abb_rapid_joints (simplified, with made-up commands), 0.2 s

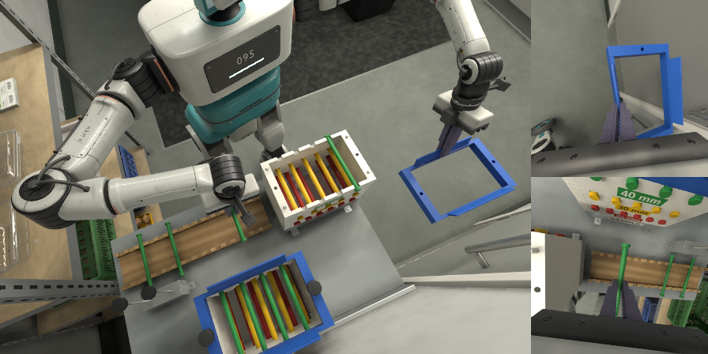R joints 108 49 -107 122 -81 88 -98, 363 -216 185, -5 -11 -99, -19 -97 12, 10. L joints 113 62 -123 89 -83 59 -78, 567 398 178, 34 -7 -94, 92 -19 34, 5. Torso joints 380. Base. Camera 589 -220 912, -33 18 -93, 56 82 -4
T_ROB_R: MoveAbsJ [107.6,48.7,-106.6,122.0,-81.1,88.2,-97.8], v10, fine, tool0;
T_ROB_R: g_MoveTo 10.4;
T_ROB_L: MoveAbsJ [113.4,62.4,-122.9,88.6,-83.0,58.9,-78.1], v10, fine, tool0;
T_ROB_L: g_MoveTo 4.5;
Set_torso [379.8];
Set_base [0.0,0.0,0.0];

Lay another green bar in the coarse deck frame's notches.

T_ROB_R: MoveAbsJ [109.6,42.7,-102.1,118.7,-75.1,90.0,-94.9], v300, fine, tool0;
T_ROB_R: g_MoveTo 0.5;
T_ROB_L: MoveAbsJ [113.6,62.9,-122.9,89.2,-83.4,58.5,-77.9], v20, fine, tool0;
T_ROB_L: g_MoveTo 0.0;
Set_base [0.1,-0.1,0.0];
